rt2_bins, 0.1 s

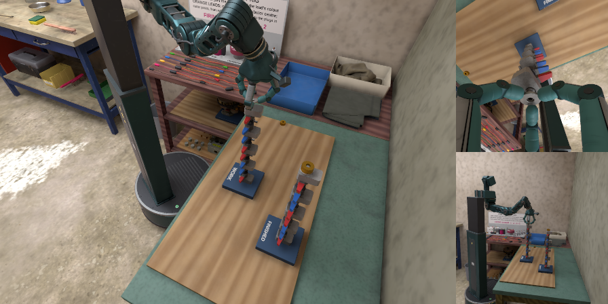R 101 -589 400, -1 5 -100, -92 40 3, 23, tips 0 -21 137, 15 9 136, -17 10 136. Base. Camera -300 -1049 842, 39 56 -73, 83 -56 2

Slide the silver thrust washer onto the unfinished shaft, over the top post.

0 128 128 125 128 128 128 242 128 128 128 128 128 128 128 128 128 128 128 128
